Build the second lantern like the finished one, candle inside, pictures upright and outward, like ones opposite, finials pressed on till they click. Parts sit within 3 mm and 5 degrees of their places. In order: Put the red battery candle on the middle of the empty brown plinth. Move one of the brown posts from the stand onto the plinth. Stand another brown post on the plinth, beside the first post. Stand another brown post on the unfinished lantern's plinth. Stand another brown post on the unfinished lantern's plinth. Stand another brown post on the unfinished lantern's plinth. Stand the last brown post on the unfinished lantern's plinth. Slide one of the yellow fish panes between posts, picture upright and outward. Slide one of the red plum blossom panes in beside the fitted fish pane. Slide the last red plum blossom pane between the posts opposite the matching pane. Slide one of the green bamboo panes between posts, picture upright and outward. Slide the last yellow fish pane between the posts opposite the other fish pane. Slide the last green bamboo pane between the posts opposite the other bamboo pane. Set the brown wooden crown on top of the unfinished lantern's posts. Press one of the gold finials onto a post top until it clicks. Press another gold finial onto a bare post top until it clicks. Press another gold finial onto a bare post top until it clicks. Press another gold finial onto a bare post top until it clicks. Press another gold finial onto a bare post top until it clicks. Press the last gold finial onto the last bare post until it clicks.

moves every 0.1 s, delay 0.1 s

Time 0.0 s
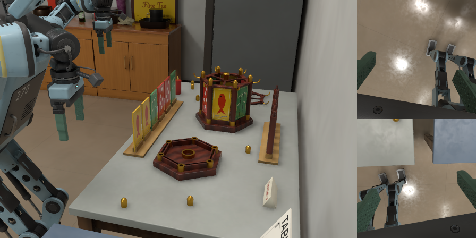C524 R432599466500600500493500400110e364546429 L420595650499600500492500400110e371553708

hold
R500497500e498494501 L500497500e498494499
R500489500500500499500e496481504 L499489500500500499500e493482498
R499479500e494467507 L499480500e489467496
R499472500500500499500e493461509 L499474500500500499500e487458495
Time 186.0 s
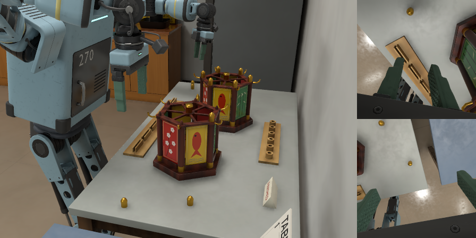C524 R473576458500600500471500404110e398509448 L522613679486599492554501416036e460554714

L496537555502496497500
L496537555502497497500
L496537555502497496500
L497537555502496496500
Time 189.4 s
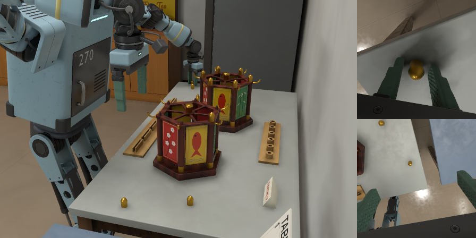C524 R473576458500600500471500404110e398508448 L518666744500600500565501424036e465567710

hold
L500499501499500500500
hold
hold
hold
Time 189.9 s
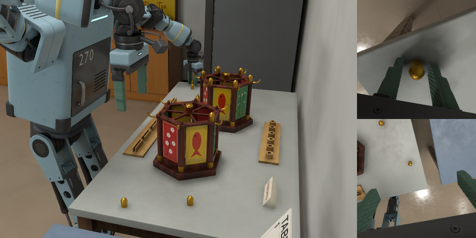C524 R473576458500600500471500404110e398508448 L518666744500600500565500424036e465567710

L501500499500500500464
hold
L500500500
hold
hold
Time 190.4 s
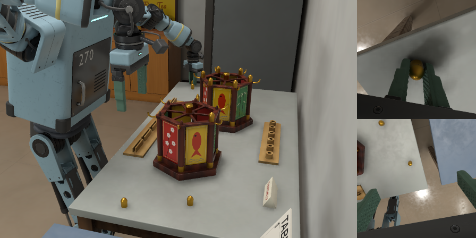C524 R473576458500600500471500404110e398508448 L518666744500600500565500424019e465567710

hold
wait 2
L500494500
L499486497
L498472489
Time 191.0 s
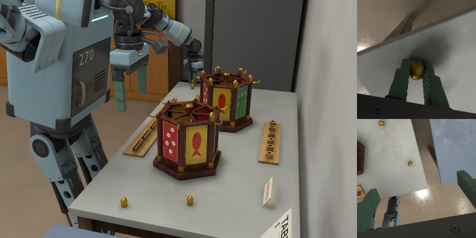C524 R473576458500600500471500404110e398508448 L518664744500600500565500424019e465566710

L496462478500501500500
L493466462501502500500
L491476448500502500500
L490481441500502500500
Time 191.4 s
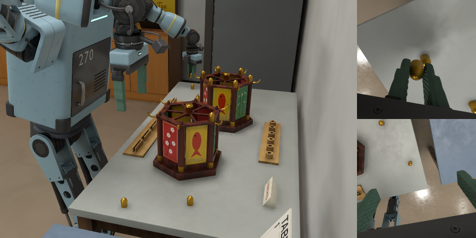C524 R473576458500600500471500404110e398508448 L516651731500600501563500423019e453557717

L489483439500502501500
L489484437499503501500
L489484436
L489484437499502500500
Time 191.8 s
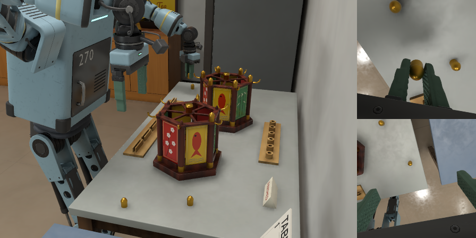C524 R473576458500600500471500404110e398508448 L512643705500600500561500420019e446553719

L489484437500502500500
L489484437500502500500
L490484437500502501500
L490484438499502501500
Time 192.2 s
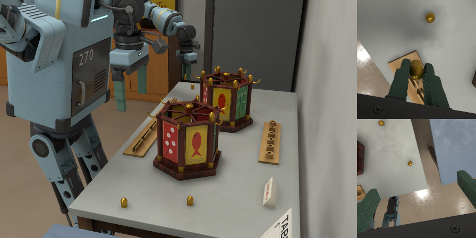C524 R473576458500600500471500404110e398508448 L507635674500600500558500419019e450553718

L490483437499503500500
L490483438
L489484437500502500500e540509480
L489484437500502500500e545508474
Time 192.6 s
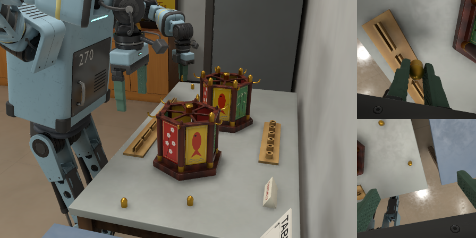C524 R473576458500600500471500404110e398508448 L503628650500600500556500417019e460557714

L490483437500502500500e548506468
L489484437500502501500e549506461
L490483437499502500500e548504454
L490484437499502500500e545503448
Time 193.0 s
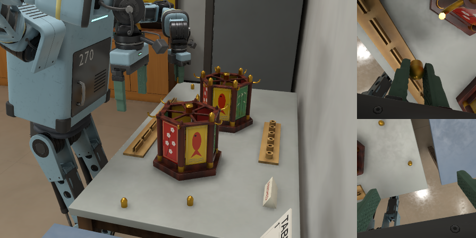C524 R473576458500600500471500404110e398508448 L499621622500600500553500415019e481560700

L489485438500502500500e542502443
L490482437500502500500e537498438
L489484437499503500500e531497436
L489483437499503500500e524495434
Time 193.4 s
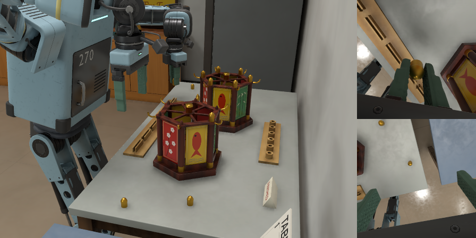C524 R473576458500600500471500404110e398508448 L495614595500600500550500414019e500560675

L488484437e518493433
L489485437499502500500
L489488436499503500500
L489492436
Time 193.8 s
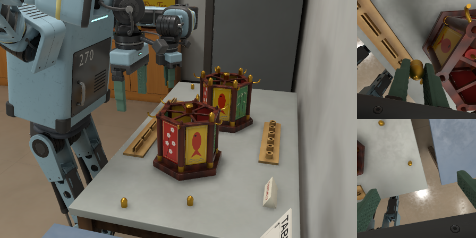C524 R473576458500600500471500404110e398509448 L491608568500600500547500412019e508558646

L488496436500502500500
L489499438500503500500
L490502442e485497446
L493511458499501500500e487502462
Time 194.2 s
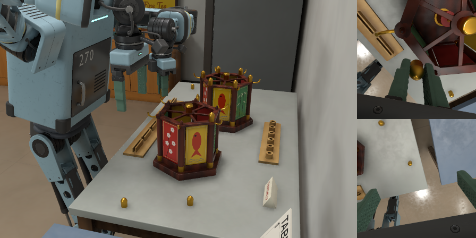C524 R473576458500600500471500404110e398509448 L486606540499600501544501410019e506556617

L496519475e491508479
L500517490499501500500
L501506497
hold
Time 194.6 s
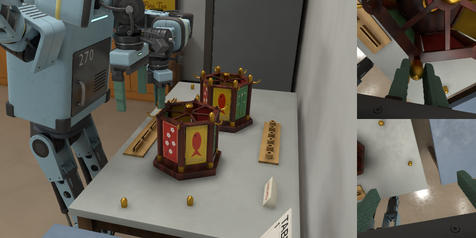C524 R473576458500600500471500404110e398508448 L485612530500600500543500410019e502558606

hold
L500504499
L500509498
L500511499
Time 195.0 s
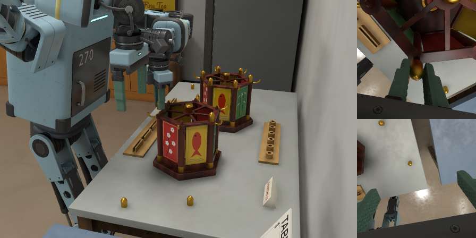C524 R473576458500600500471500404110e398508448 L485613530500600500543500410019e502559605

L500511500
L500507500
hold
hold
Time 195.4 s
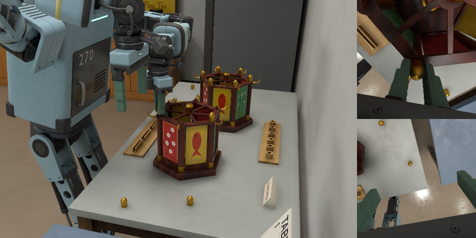C524 R473576458500600500471500404110e398508448 L485617530500600499543500410019e501561605

L501505500
L501509500
L500510500
L500511500
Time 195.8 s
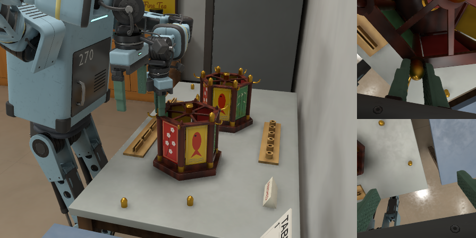C524 R473576458500600500471500404110e398508448 L485618530500600499543499410019e501562605

L500512501
L501510501
L501504501
L500499500
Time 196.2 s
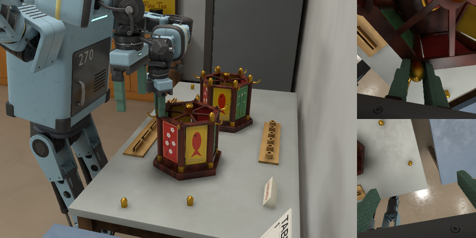C524 R473576458500600500471500404110e398509448 L485619530500600499543500410019e501563605

L500498500
hold
hold
hold
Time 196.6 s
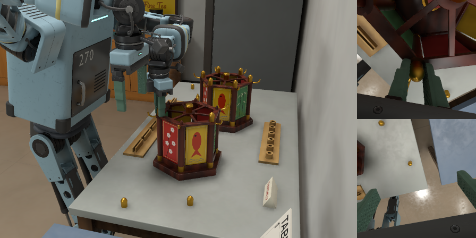C524 R473576458500600500471500404110e398508448 L485618530500600499543500410019e501562605

hold
L500499500500500500517
hold
hold
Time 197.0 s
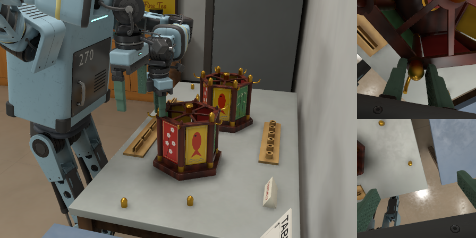C524 R473576458500600500471500404110e398508448 L485618530500600499543500410034e501562605

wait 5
L500501500
hold
hold
hold
L499487500
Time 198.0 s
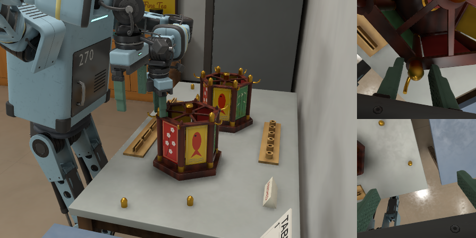C524 R473576458500600500471500404110e398508448 L485618530500600499543500410036e501562605

L499473501
L501466506500501500500
L502468514500503500500e506480512
L505480528500504500500
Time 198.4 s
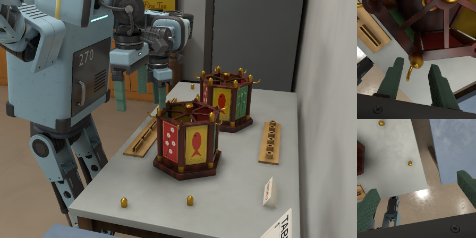C524 R473576458500600500471500404110e398508448 L485607532500600499542499409036e503555608

L508493543500505500500
L510503554500506500500
L511505559501507500500
L511506562501507500500
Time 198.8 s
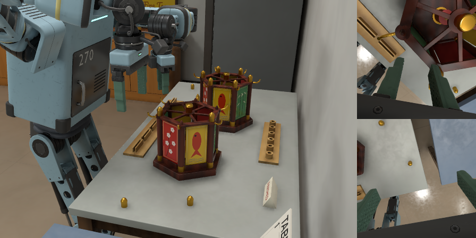C524 R473576458500600500471500404110e398509448 L488604551500600499534499406036e508556629

L511507562501506500500e502503564
L511507562501506500500e496501565
L511507561500507500500e490502566
L511507562500507501500
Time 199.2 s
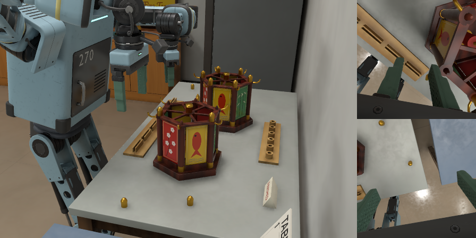C524 R473576458500600500471500404110e398509448 L492607575500600499526499404036e508557650

L511508562501506501500
L511506562501506500500
L511506561501507500500
L511507561501507500500
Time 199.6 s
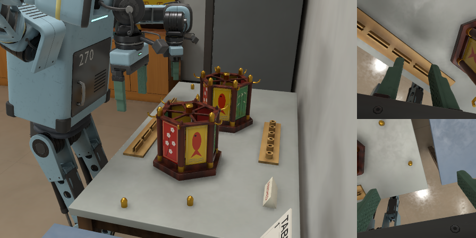C524 R473576458500600500471500404110e398509448 L497610605500600499515499401036e494558685

L511507561501506500500
L511507562501506500500
L511508561501507500500
L510513560501507500500
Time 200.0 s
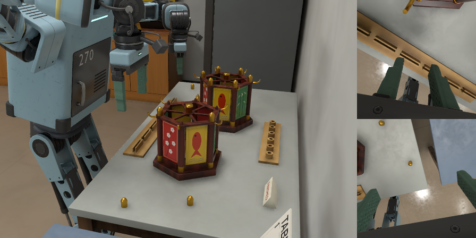C524 R473576458500600500471500404110e398509448 L501612628500600499507499400036e478558702

L510518558500507500500
L510523557500507500500
L511525557501507500500
L510525556501506500500
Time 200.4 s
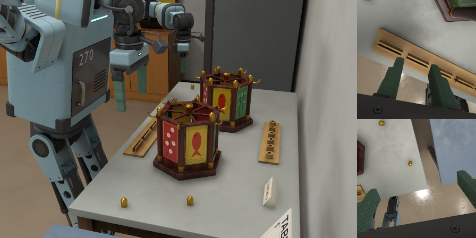C524 R473576458500600500471500404110e398509448 L505620654500600499496499400036e458555715

L510525556500506500500
L510525556500507500500e480497507
L510525556500507500500e487502504
L511525555500507499500
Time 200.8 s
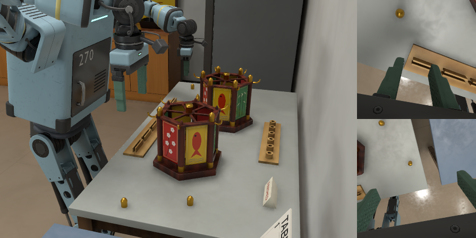C524 R473576458500600500471500404110e398509448 L509631679499600499487499401036e447553718

L510525556501507499500
L509526556501507500500
L510525555500507500500
L511525555500507500500
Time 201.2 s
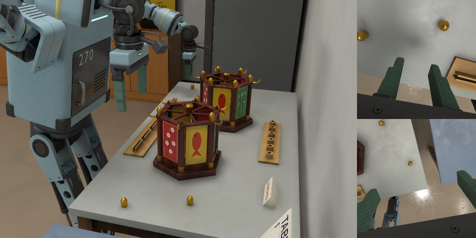C524 R473576458500600500471500404110e398508448 L513643706500600499476499403036e447554719

L510525552500506500500
L508523542500505499500
L506520529501504499500
L503512515
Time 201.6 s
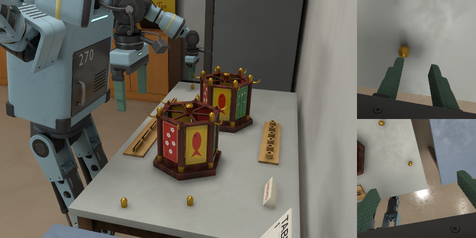C524 R473576458500600500471500404110e398508448 L516652726500600499468499405036e452556717

hold
L500500500
hold
L500502499
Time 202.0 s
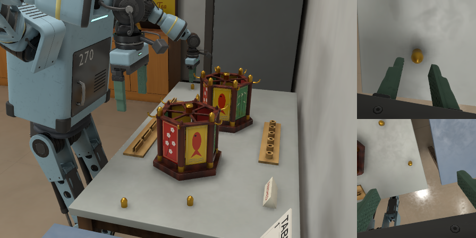C524 R473576458500600500471500404110e398508448 L517655730500600500467500406036e455558716

L501513498
L502524497
L501525498
L501519500
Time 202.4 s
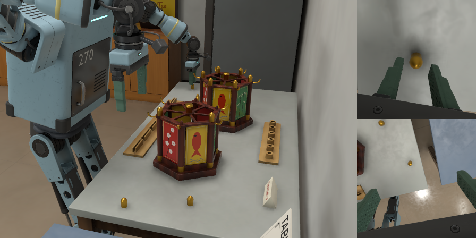C524 R473576458500600500471500404110e398508448 L518662729500600500466500406036e459561714

L500511500
hold
hold
hold
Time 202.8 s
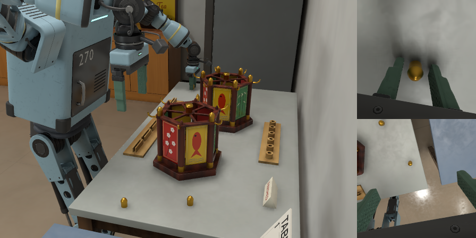C524 R473576458500600500471500404110e398508448 L518666729500600500467500406036e460562713

L500500500500500500464
hold
hold
hold
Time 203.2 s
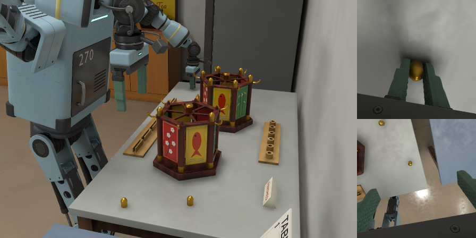C524 R473576458500600500471500404110e398508448 L518666729500600500467500406019e460562713

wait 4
L500494500
L500486497500501500500
L501472486500506500500
L502461473500512500500
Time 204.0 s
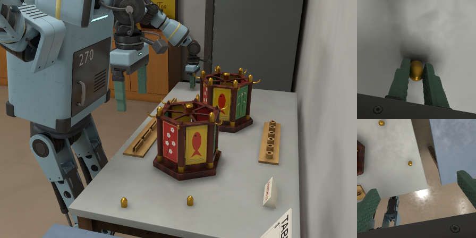C524 R473576458500600500471500404110e398508448 L518663728500600500466500406019e459561714

L502458461500516500500
L502461452500518500500
L503463448500519500500
L504463448500519501500
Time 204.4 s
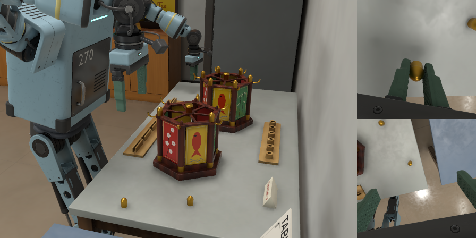C524 R473576458500600500471500404110e398508448 L519646712501600500446501416019e451555717

L504463448500518501500
L504463448500518500500
L503463447500518500500
L503463447499518501500
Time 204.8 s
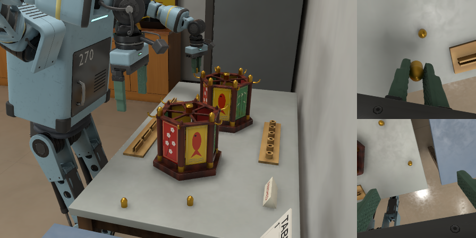C524 R473576458500600500471500404110e398508448 L521630689501600501425501434019e452554717

L504463448499519501500
L504464448500519500500
L503465447500518500500e531498484
L503467446500518500500
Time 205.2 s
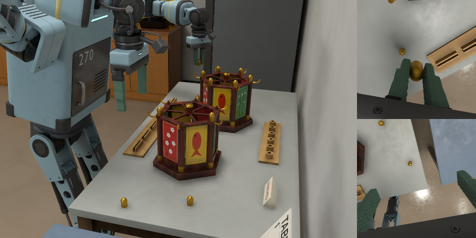C524 R473576458500600500471500404110e398508448 L523614667500600500409500458019e462555713

L505474443500518500500
L504486439500518500500
L505494436500518500500
L505498436500518500500e540498460
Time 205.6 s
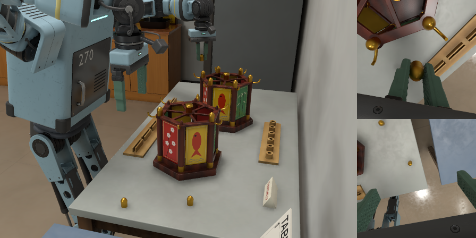C524 R473576458500600500471500404110e398508448 L525603642500600500401500484019e478554702

L505500435500519500500
L504500436499519500500
L504500436499518500500
L505500436500518500500
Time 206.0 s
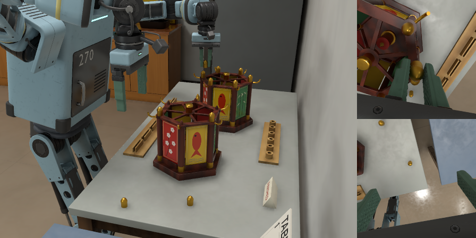C524 R473576458500600500471500404110e398508448 L527603614500600500401500512019e495554683

L505500436500518499500e523497443
L504500436500518499500e518496443
L504499436499518500500e514497441
L504501436499518500500e509499439
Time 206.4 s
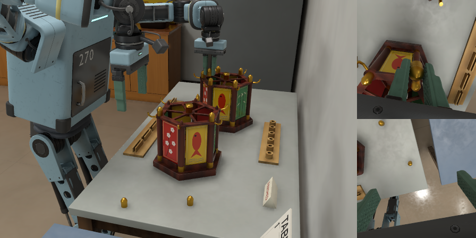C524 R473576458500600500471500404110e398508448 L530603586500600500408500538019e506553658

L504500436500518499500e504498437
L504500437500518499500e498498436
L504505444500517500500e494501442
L504509453499515500500e491503451
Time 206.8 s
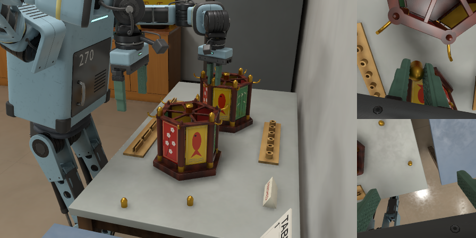C524 R473576458500600500471500404110e398509448 L532603558500600500422500562019e508553631

L503519470499511500500e493509469
L502524485499508499500e496511485
L502519497500504499500
hold
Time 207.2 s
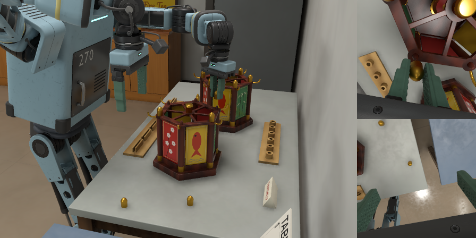C524 R473576458500600500471500404110e398509448 L533610543500600500434500575019e505556615

hold
hold
L500505500500500501500
L500509501
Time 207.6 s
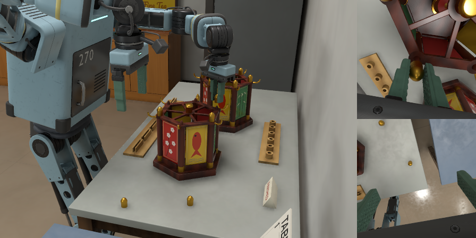C524 R473576458500600500471500404110e398508448 L533612543500600500435501576019e505557615

L500512501
L500511500
L500507500
hold
